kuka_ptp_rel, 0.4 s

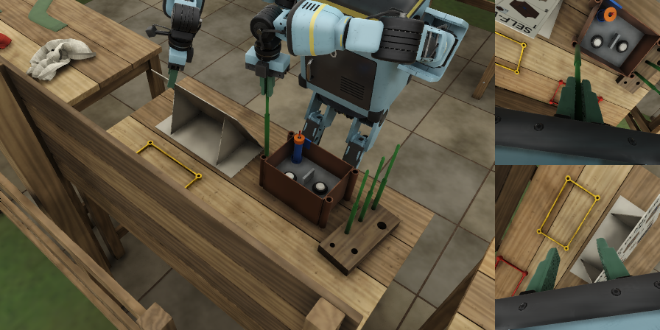R joints 124 56 -105 105 -96 92 -87, 495 -351 394, 21 -23 -95, -71 -70 1, 53. L joints 133 2 -103 88 120 -82 -87, 398 -53 435, 0 3 -100, -23 97 3, 8. Torso joints 495. Base. Camera 1146 498 1195, -50 -42 -76, -64 77 0

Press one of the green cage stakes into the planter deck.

L: PTP_REL {A1 -0.95, A2 -0.43, A3 -0.21, A4 0.78, A5 -1.36, A6 1.60, A7 1.17}
L: GRIP(0.0)
